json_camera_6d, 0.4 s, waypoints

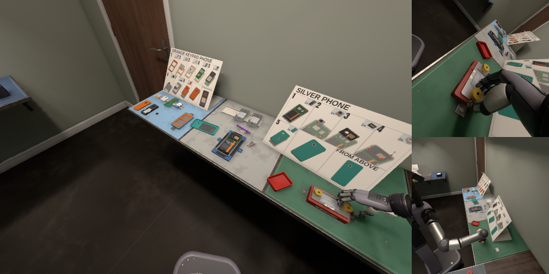R 496 249 512, 1 69 72, -70 -51 50, 32, tips 12 17 104, 17 61 105, 4 62 105, -11 62 102. Base. Camera 587, 0 -68 -73
{"arm": {"position": [0.496, 0.249, 0.512], "rotation": [-0.715, 0.506, -0.482, -0.699, -0.513, 0.499], "gripper": 0.032, "thumb": [0.012, 0.017, 0.104], "index": [0.017, 0.061, 0.105], "middle": [0.004, 0.062, 0.105], "ring": [-0.011, 0.062, 0.102]}, "base": [0.000, 0.000, 0.000]}

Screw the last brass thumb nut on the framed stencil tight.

{"arm": {"position": [0.496, 0.247, 0.513], "rotation": [0.255, 0.708, -0.659, -0.967, 0.189, -0.170], "gripper": 0.032, "thumb": [0.013, 0.017, 0.104], "index": [0.017, 0.062, 0.105], "middle": [0.004, 0.061, 0.105], "ring": [-0.011, 0.062, 0.102]}, "base": [0.000, 0.000, 0.000]}
